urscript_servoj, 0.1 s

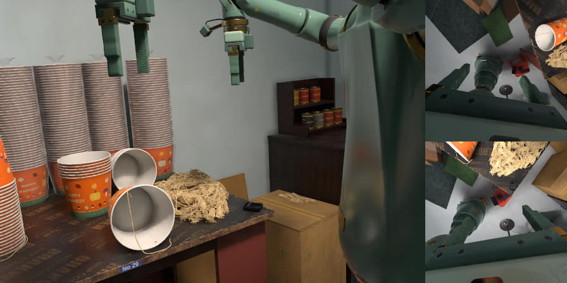R joints 133 88 -104 110 156 -143 80, 354 -473 415, 0 0 -100, 0 -100 0, 110. L joints 122 3 -94 71 155 -117 108, 476 -29 465, 0 0 -100, 0 -100 0, 110. Torso joints 342. Camera 230 590 467, 18 -96 -20, -98 -18 -6
servoj([2.3297, 1.5404, -1.8228, 1.9226, 2.7154, -2.5028, 1.3927]) # right
rq_move(0) # right
servoj([2.1324, 0.0441, -1.6491, 1.2319, 2.6984, -2.0495, 1.8806]) # left
rq_move(0) # left
set_torso([0.342])

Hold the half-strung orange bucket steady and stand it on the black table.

servoj([2.3031, 1.5668, -1.7689, 1.9506, 2.7214, -2.5162, 1.4055]) # right
servoj([2.1742, 0.0539, -1.6787, 1.2684, 2.7107, -2.0042, 1.8697]) # left
set_torso([0.316])
